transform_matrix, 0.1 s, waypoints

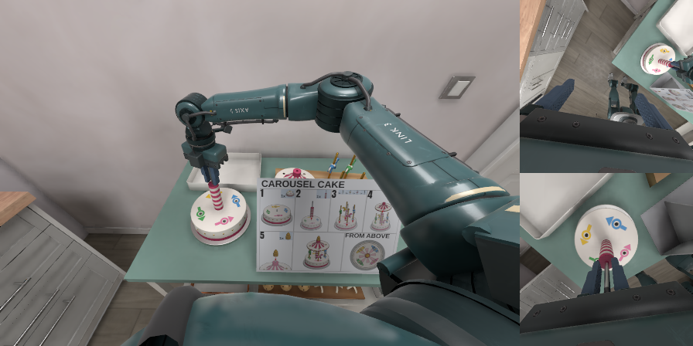R 514 -40 200, -1 0 -100, -73 -68 1, 19. L 458 315 538, 0 0 -100, 0 -100 0, 110. Base. Head -22 41. Camera 107 -32 556, 70 -28 -66, -37 -93 0
right matrix: 0.683 -0.730 -0.005 0.514 -0.730 -0.683 -0.004 -0.040 0.000 0.006 -1.000 0.200; gripper: 0.019
left matrix: 1.000 0.001 0.001 0.458 0.001 -1.000 0.000 0.315 0.001 0.000 -1.000 0.538; gripper: 0.110
base: 0.000 0.000 0.000
head: -0.383 0.716

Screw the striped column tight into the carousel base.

right matrix: 0.859 -0.512 -0.005 0.514 -0.512 -0.859 -0.004 -0.040 -0.002 0.006 -1.000 0.201
head: -0.377 0.714
